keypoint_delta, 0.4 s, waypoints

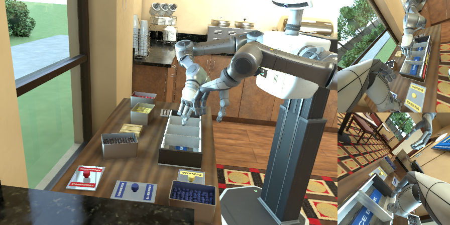R 103 500 1178, -25 96 -12, -8 -14 -99, 7, tips 16 34 134, 17 67 136, 7 46 79, -11 43 71. L 169 357 917, 0 100 0, 70 0 -71, 57, tips 13 -14 134, 25 -87 136, 7 -87 135, -11 -88 131. Base. Camera 660, 3 37 93, 100 -7 0

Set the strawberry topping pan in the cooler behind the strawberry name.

R500497498499501508498500499t500498500i499504500m500501502r500500500 L500500500497500503503500497t500500500i500500500m500500500r500500500 B500500500
